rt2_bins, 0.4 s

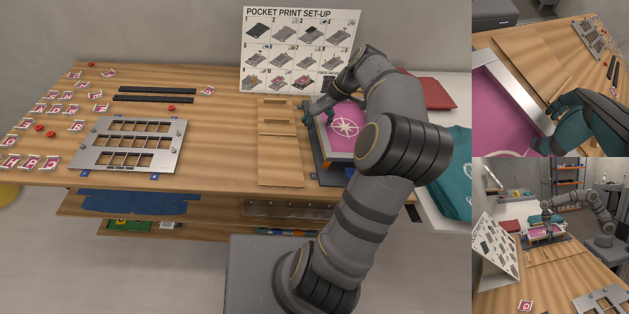R 496 -85 68, 7 -31 -95, -2 95 -31, 40, tips 13 13 104, 17 66 105, 4 66 105. Base. Head 3 54. Camera 13 162 542, 58 3 -81, 5 -100 0

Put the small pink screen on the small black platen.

0 127 125 159 129 128 126 128 128 128 128 128 128 128 128 128 128 128 128 128 128 128
